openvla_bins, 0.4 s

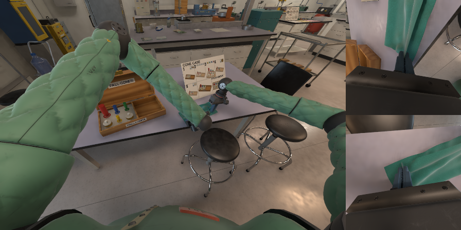R 296 -36 865, -18 75 64, -91 12 -39, 2. L 101 40 788, -26 1 97, 33 94 8, 2. Base. Head 0 46. Camera 622, 0 -69 -72

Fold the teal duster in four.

134 124 129 128 128 128 56 126 123 128 128 128 128 46 128 128 128 128 128
